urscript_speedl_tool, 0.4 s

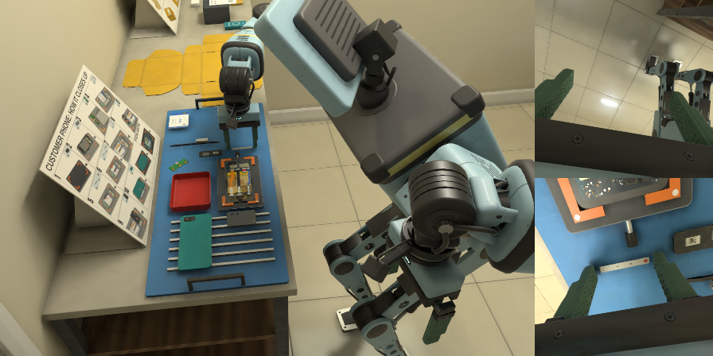R -107 815 1033, 0 100 0, -100 0 -9, 65. L 185 596 374, 0 100 0, -27 0 96, 110. Base. Camera 1662, -3 68 74, 100 4 0

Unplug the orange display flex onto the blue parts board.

speedl(in_tool([0.030, 0.008, -0.060, 0.01, 0.01, -0.34]), a=5) # right
rq_move(18) # right
speedl(in_tool([0.000, 0.000, 0.000, 0.00, 0.00, 0.00]), a=5) # left
rq_move(0) # left
set_base([0.000, 0.000, 0.000])
